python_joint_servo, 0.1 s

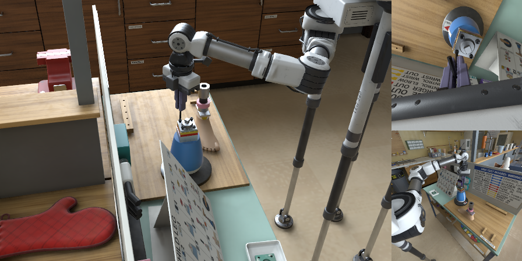R joints -64 100 79 90 -100 -100 121, 755 169 1067, 1 -1 -100, -52 85 -1, 4. Torso joints 666. Base. Camera 988 1281 1865, -19 -76 -62, -97 23 3
arm.servo_j([-1.120, 1.745, 1.380, 1.565, -1.752, -1.748, 2.114])
arm.gripper.move(0.004)
torso.move(0.666)
base.move(0.000, 0.000, 0.000)

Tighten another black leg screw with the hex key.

arm.servo_j([-1.115, 1.722, 1.366, 1.565, -1.730, -1.767, 2.653])
arm.gripper.move(0.000)
